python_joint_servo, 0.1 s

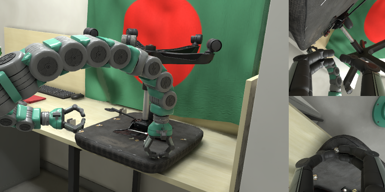R joints 25 20 5 12 -5 24 -154, 656 -584 67, 0 0 -100, -54 84 0, 6, tips 0 -12 130, 12 11 131, -12 11 131. L joints -9 17 -30 29 6 -30 -100, 680 -235 152, 58 -82 1, 58 42 70, 11, tips 0 15 130, 12 -13 131, -12 -14 131. Camera -406 -931 591, 90 36 -25, 39 -92 7
right.servo_j([0.436, 0.343, 0.084, 0.217, -0.094, 0.413, -2.689])
right.gripper.move(0.006)
right.move_thumb(0.000, -0.012, 0.130)
right.move_index(0.012, 0.011, 0.131)
right.move_middle(-0.012, 0.011, 0.131)
left.servo_j([-0.158, 0.291, -0.520, 0.512, 0.103, -0.529, -1.753])
left.gripper.move(0.011)
left.move_thumb(0.000, 0.015, 0.130)
left.move_index(0.012, -0.013, 0.131)
left.move_middle(-0.012, -0.014, 0.131)

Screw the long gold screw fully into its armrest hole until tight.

right.servo_j([0.436, 0.343, 0.084, 0.217, -0.093, 0.413, -2.696])
right.gripper.move(0.003)
right.move_thumb(0.000, -0.014, 0.130)
right.move_index(0.012, 0.006, 0.131)
right.move_middle(-0.012, 0.006, 0.131)
left.move_index(0.012, -0.014, 0.131)
